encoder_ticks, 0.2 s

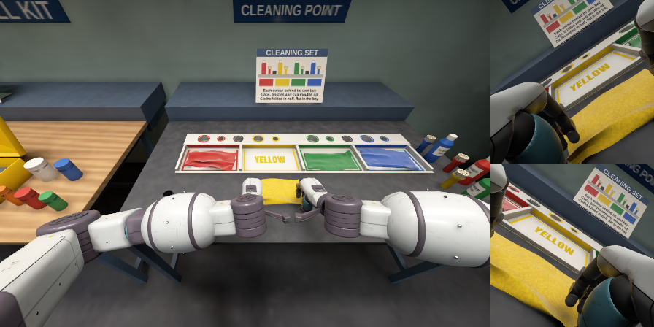R joints 86 66 -97 135 7 -70 91, 570 -219 50, 22 -1 -98, 98 -1 22, 31, tips 21 30 154, 30 81 154, 6 81 154. L joints 70 31 -80 128 2 -96 82, 569 -31 50, 21 0 -98, -98 0 -21, 31, tips 21 -30 154, 30 -81 155, 6 -81 154. Torso joints 472. Base. Head 0 46. Camera 201 0 634, 70 0 -72, 0 -100 0
3028,2800,945,3586,2126,1257,3078,31,21,30,154,30,81,154,6,81,154,2845,2403,1139,3499,2073,955,2976,31,21,-30,154,30,-81,155,6,-81,154,472,0,0,2048,2047,2569

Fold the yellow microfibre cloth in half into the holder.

3074,2796,959,3575,2268,1257,3020,31,21,31,153,30,84,154,6,84,154,2862,2395,1186,3489,2185,937,2949,31,22,-32,154,30,-84,155,6,-84,154,471,0,0,2048,2049,2569
